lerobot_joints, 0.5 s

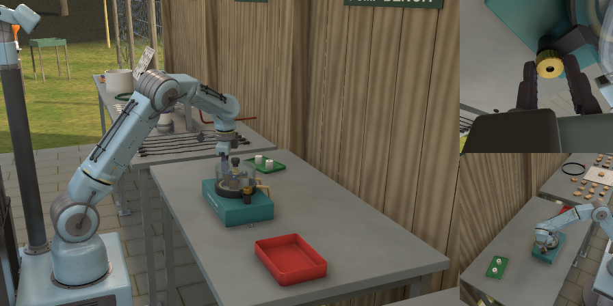R joints -8 35 26 85 -38 75 44, 566 230 113, 0 0 -100, -46 -89 0, 29. Torso joints 394. Base. Camera 91 -1230 671, 30 90 -32, 95 -32 -1
{"j1.pos": -7.8, "j2.pos": 35.1, "j3.pos": 26.5, "j4.pos": 85.5, "j5.pos": -37.7, "j6.pos": 74.7, "j7.pos": 44.1, "grip.pos": 40, "t1.pos": 393.8, "forward.pos": 0.0, "left.pos": 0.0, "turn_left.pos": 0.0}

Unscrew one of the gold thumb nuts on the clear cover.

{"j1.pos": 0.2, "j2.pos": 36.5, "j3.pos": 40.1, "j4.pos": 88.7, "j5.pos": -47.1, "j6.pos": 76.3, "j7.pos": -12.3, "grip.pos": 26, "t1.pos": 393.9, "forward.pos": 0.0, "left.pos": 0.0, "turn_left.pos": 0.0}
